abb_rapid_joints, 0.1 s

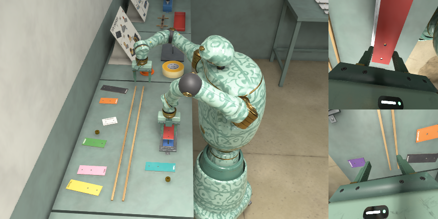R joints 107 80 -86 123 -125 120 -68, 397 -371 161, 0 0 -100, 94 -34 0, 73. L joints 142 -2 -132 121 130 -45 173, 357 19 85, 0 0 -100, -94 35 0, 54. Torso joints 262. Base. Camera 747 1191 1251, -23 -74 -64, -96 29 1
T_ROB_R: MoveAbsJ [106.5,80.4,-86.4,123.1,-125.1,119.9,-67.9], vmax, fine, tool0;
T_ROB_R: g_MoveTo 72.9;
T_ROB_L: MoveAbsJ [141.9,-1.5,-132.2,120.5,130.1,-44.7,172.9], vmax, fine, tool0;
T_ROB_L: g_MoveTo 53.9;
Set_torso [262.2];
Set_base [0.0,0.0,0.0];

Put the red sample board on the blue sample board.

T_ROB_L: MoveAbsJ [140.7,-2.6,-133.3,120.2,128.2,-43.1,173.5], vmax, fine, tool0;
T_ROB_L: g_MoveTo 43.9;
